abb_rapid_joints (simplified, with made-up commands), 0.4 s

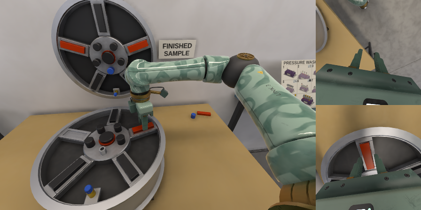R joints 118 39 -103 99 133 -102 6, 529 -187 188, 0 0 -100, -99 12 0, 34. L joints 151 85 -117 117 157 -138 102, 385 423 269, -1 0 -100, -28 96 0, 35. Torso joints 235. Base. Head -32 34. Camera 187 -46 527, 71 -44 -56, -52 -85 0
T_ROB_R: MoveAbsJ [118.2,38.9,-103.3,98.7,133.2,-102.2,6.4], v10, fine, tool0;
T_ROB_R: g_MoveTo 33.8;
T_ROB_L: MoveAbsJ [151.3,84.9,-116.6,117.4,156.6,-137.8,102.1], v10, fine, tool0;
T_ROB_L: g_MoveTo 34.9;
Set_torso [234.6];
Set_base [0.0,0.0,0.0];
Set_head [-31.7,34.0];

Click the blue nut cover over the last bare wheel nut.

T_ROB_R: MoveAbsJ [127.7,43.9,-104.5,108.5,141.6,-105.9,12.2], v200, fine, tool0;
T_ROB_L: MoveAbsJ [150.9,85.0,-116.7,117.4,155.9,-137.2,101.6], v10, fine, tool0;
Set_torso [236.5];
